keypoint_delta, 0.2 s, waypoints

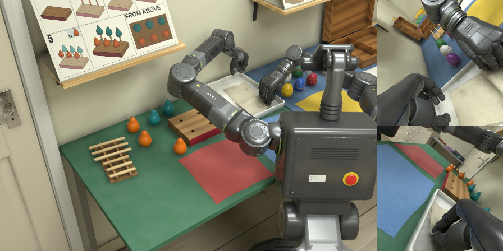R 338 1056 1488, -16 98 -11, -80 -20 -57, 0, tips 14 40 125, 21 49 125, 6 49 126, -12 47 122, -27 49 109. L 208 973 1600, -9 99 14, -82 1 -57, 25, tips 15 -27 125, 21 -67 126, 4 -66 125, -12 -67 121, -28 -69 109. Base. Camera 1083, 0 62 78, 100 0 0

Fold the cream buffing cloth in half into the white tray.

R500501500500499499500499500t506540477i497479488m499488493r500501500l500500500 L511514508500502493507502498t500500500i500500500m500500500r500500500l500500500 B500500500
